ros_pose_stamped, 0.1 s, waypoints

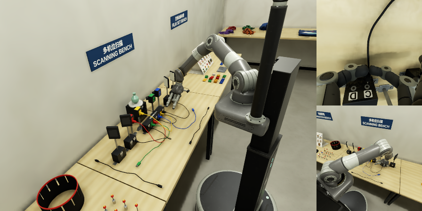R 678 -153 37, 8 19 -98, -24 96 17, 0, tips 0 -14 158, 30 116 163, 0 9 160, -30 117 164. Base. Camera -272 1027 956, 60 -60 -52, -74 -67 -8
pose: {position: {x: 0.6776, y: -0.1533, z: 0.0366}, orientation: {x: -0.115, y: 0.988, z: 0.090, w: 0.050}}
gripper: {position: 0.0000}
thumb: {thumb_x: 0.0000, thumb_y: -0.0139, thumb_z: 0.1575}
index: {index_x: 0.0303, index_y: 0.1158, index_z: 0.1634}
middle: {middle_x: 0.0000, middle_y: 0.0089, middle_z: 0.1602}
ring: {ring_x: -0.0303, ring_y: 0.1168, ring_z: 0.1635}
base: {forward: 0.0000, left: 0.0000, turn_left: 0.000}

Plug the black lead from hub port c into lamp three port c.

pose: {position: {x: 0.7021, y: -0.1492, z: 0.0338}, orientation: {x: -0.117, y: 0.988, z: 0.090, w: 0.050}}
thumb: {thumb_x: 0.0000, thumb_y: -0.0110, thumb_z: 0.1559}
index: {index_x: 0.0303, index_y: 0.1159, index_z: 0.1634}
middle: {middle_x: 0.0000, middle_y: 0.0037, middle_z: 0.1575}
ring: {ring_x: -0.0303, ring_y: 0.1168, ring_z: 0.1636}
base: {forward: 0.0002, left: 0.0000, turn_left: 0.000}
